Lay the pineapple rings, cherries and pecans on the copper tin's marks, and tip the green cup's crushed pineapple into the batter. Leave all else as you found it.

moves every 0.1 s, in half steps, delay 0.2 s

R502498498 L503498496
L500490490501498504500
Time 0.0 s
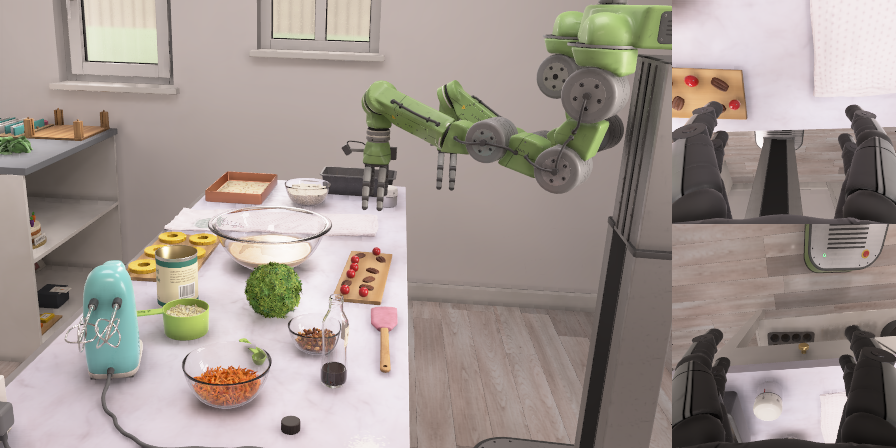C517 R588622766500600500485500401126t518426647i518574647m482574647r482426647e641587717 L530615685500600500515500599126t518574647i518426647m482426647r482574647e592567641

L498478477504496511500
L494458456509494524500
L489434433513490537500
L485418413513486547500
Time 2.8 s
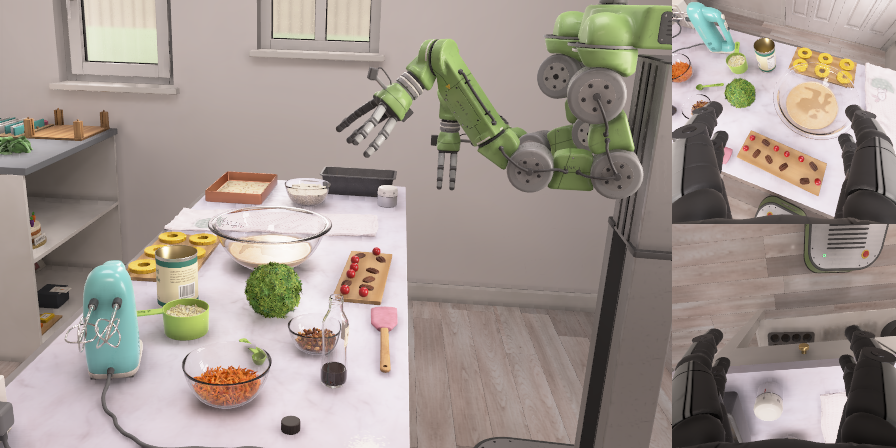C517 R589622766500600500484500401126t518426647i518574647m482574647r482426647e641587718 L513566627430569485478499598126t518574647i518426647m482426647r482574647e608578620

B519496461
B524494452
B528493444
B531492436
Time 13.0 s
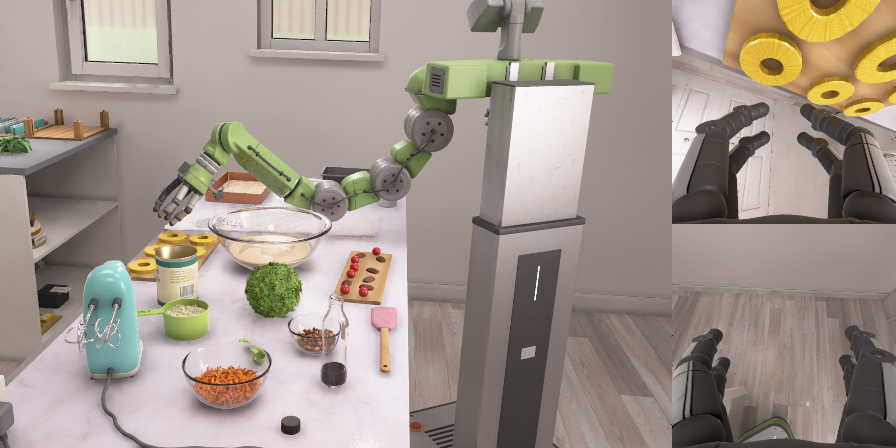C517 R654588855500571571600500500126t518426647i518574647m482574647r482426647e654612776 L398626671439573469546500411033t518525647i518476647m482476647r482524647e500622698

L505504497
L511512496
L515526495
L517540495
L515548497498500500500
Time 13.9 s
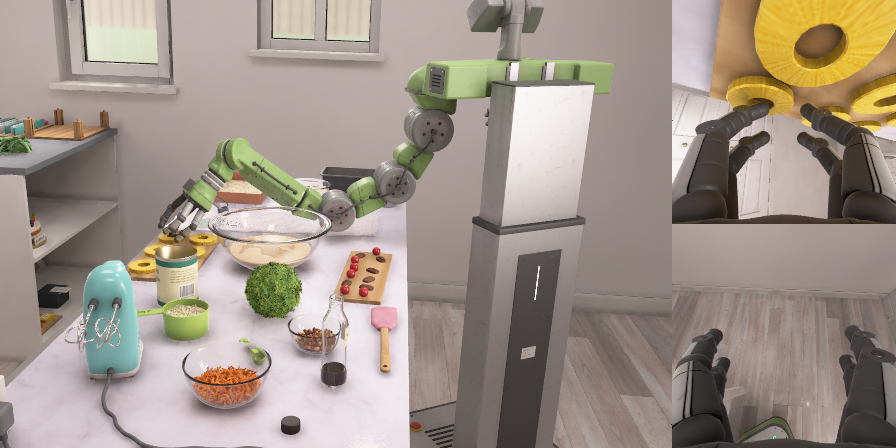C517 R654588855500571571600500500126t518426647i518574647m482574647r482426647e654612776 L401639671439573469546499411032t518525647i518476647m482476647r482524647e506629698

Li500499500
Li500499500
hold
hold
L502502500t500494500i500505500m500506500r500494500
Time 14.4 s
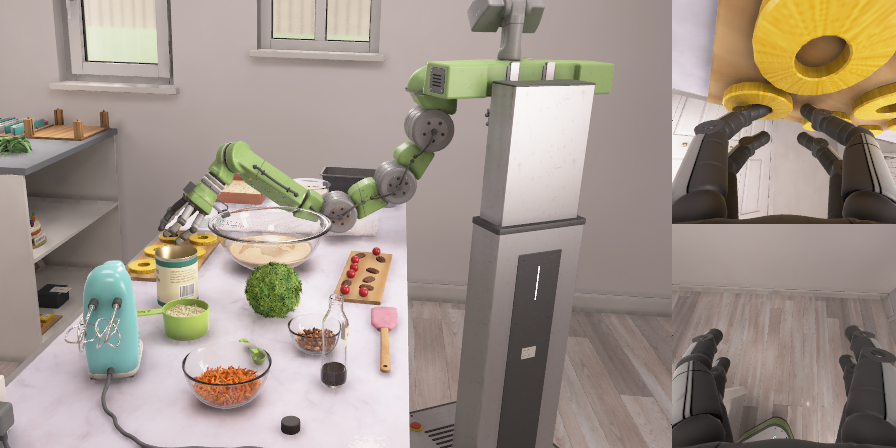C517 R654588855500571571600500500126t518426647i518574647m482574647r482426647e654612776 L401639670439573469546500411033t518525647i518476646m482476647r482524647e506629698

L502500500t500489500i500511500m500511500r500489500
L502500498t500491500i500508500m500508500r500492500
Lt500496499i500506499m500507498r500493498
Lt500498498i500506498m500505498r500495498
Lt500496498i500508498m500506498r500494498
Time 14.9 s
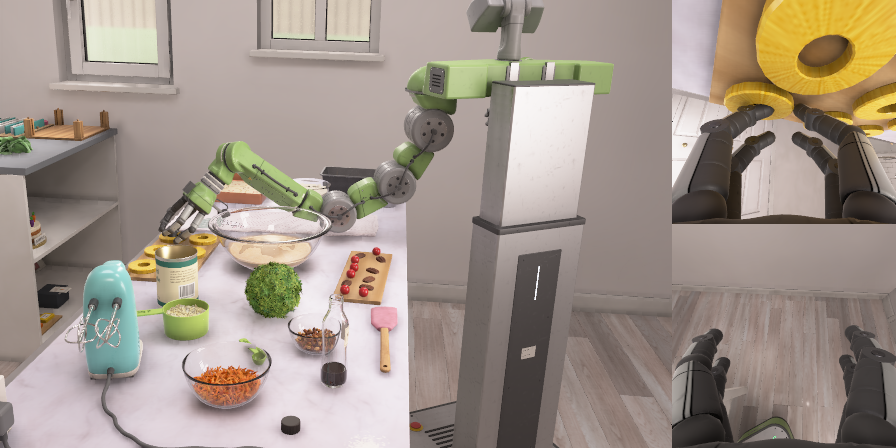C517 R654588855500571571600500500126t518426647i518574647m482574647r482426647e654612776 L400639671439573469545500411019t518516647i518481647m482485647r482516647e506629698

Lm500504499r500496499
Li500506499
hold
hold
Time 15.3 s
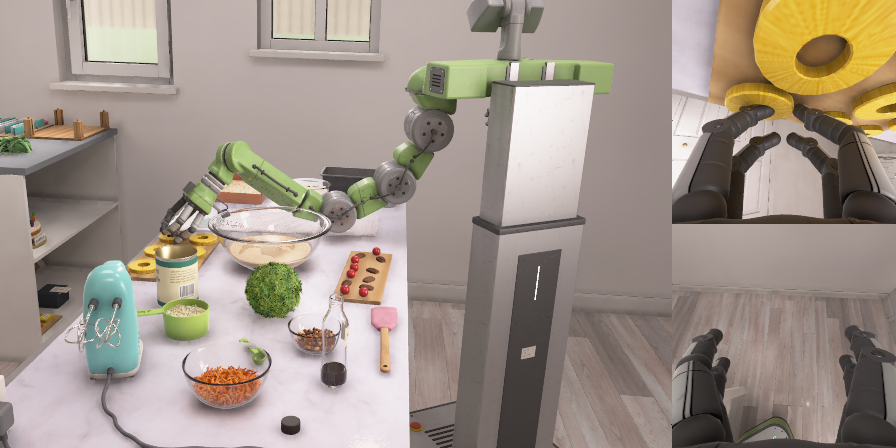C517 R654588855500571571600500500126t518426647i518574647m482574647r482426647e654612776 L401639671439573469546500411017t518516646i518483646m482490645r482510645e506629698

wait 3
L502500498
L502496498
L502490498
L502474500
L503458507500502500500
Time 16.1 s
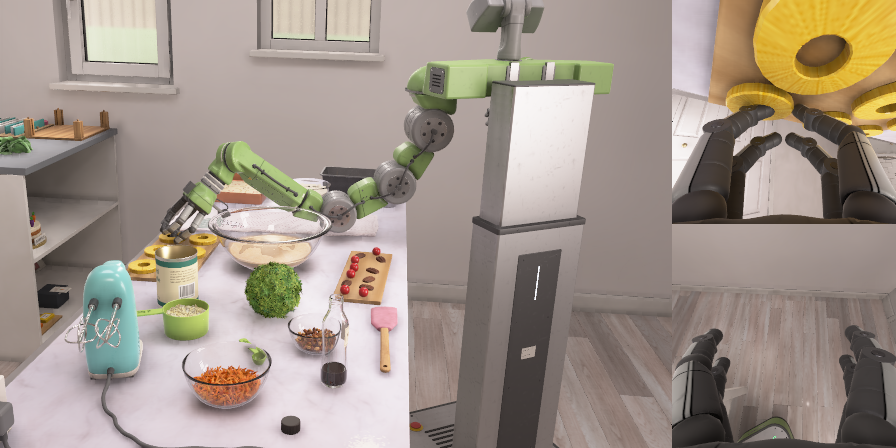C517 R654588855500571571600500500126t518426647i518574647m482574647r482426647e654612776 L401639670439573469546500411017t518516646i518483647m482490645r482510645e506629698

L507446526500504500500
L510444551500508500500
L512454586500512500500
L514466613500516500500
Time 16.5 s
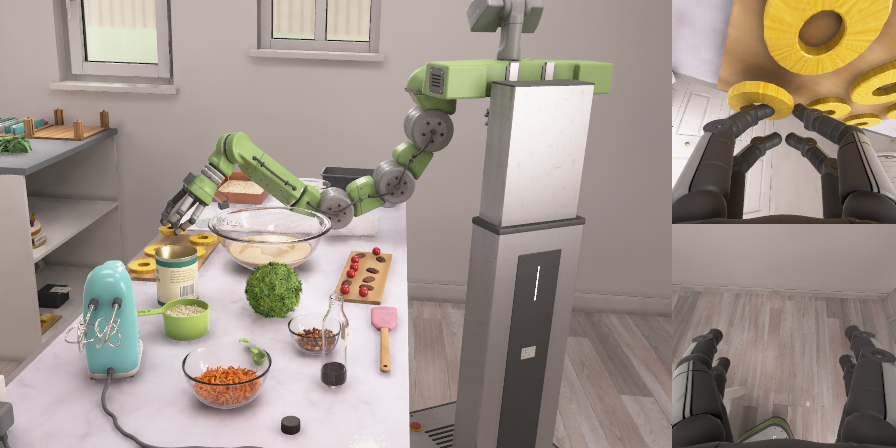C517 R654588855500571571600500500126t518426647i518574647m482574647r482426647e654612776 L401630674439573470544499410017t518516646i518483647m482490645r482510645e504626700

L517476628500518500500
L518480634502518500500t500497500i500507498
L518482636502520500500
L518484634500520498500
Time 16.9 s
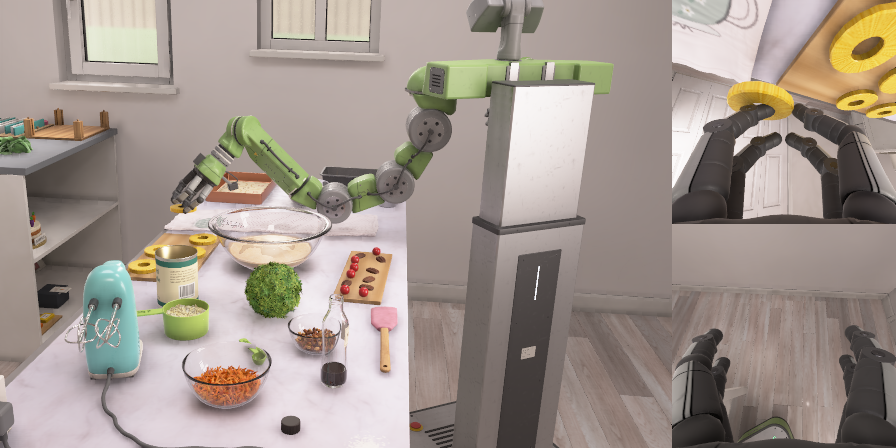C517 R654588855500571571600500500126t518426647i518574647m482574647r482426647e654612776 L404624698436573477533499406017t518516646i518483647m482490645r482510645e505625710

L518486634500520498500
L518486634502520500500
L520490634502520500500
L518492634500520500500
